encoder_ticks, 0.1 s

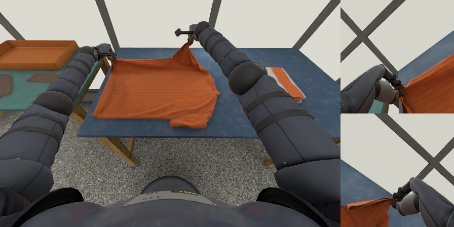R joints 84 2 -68 23 35 -33 37, 883 -122 973, 47 0 -88, 88 -1 47, 0, tips 14 38 124, 25 49 125, 6 50 125, -10 43 56, -22 42 51. L joints 69 27 -49 34 54 -26 0, 850 361 892, 48 0 -88, -88 1 -48, 0, tips 14 -34 125, 23 -47 125, 6 -49 126, -10 -43 56, -22 -42 51. Torso joints 616. Base. Head 0 55. Camera 122 0 1316, 57 0 -82, 0 -100 0
3005,2074,1271,2309,2448,1670,2466,0,14,38,124,25,49,125,6,50,125,-10,43,56,-22,42,51,2834,2355,1494,2439,2666,1757,2043,0,14,-34,125,23,-47,125,6,-49,126,-10,-43,56,-22,-42,51,616,0,0,2048,2048,2674

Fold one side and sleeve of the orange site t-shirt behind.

3004,2075,1270,2311,2445,1669,2469,0,19,73,107,18,33,117,4,34,115,-10,42,56,-21,41,51,2833,2356,1494,2441,2664,1757,2045,0,19,-69,108,18,-32,117,4,-31,115,-10,-42,56,-21,-41,51,616,0,0,2048,2047,2674
